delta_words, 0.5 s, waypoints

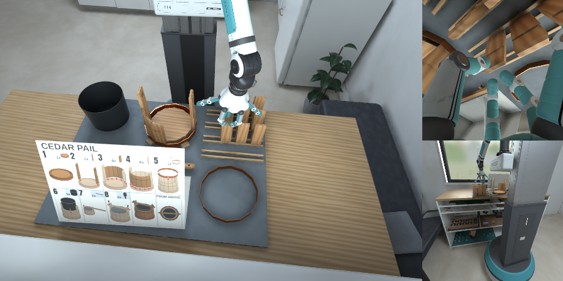R 73 714 576, -13 99 1, -10 0 -100, 23, tips 0 -19 146, 113 -37 129, 11 15 147, -12 17 146, -113 -36 130. Base. Camera 1704, 1 83 56, 100 -2 0

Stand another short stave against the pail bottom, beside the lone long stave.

R down 25 tipaway 0 close 17t500509500i499501500m495493500r505493500l501500501 B500500500
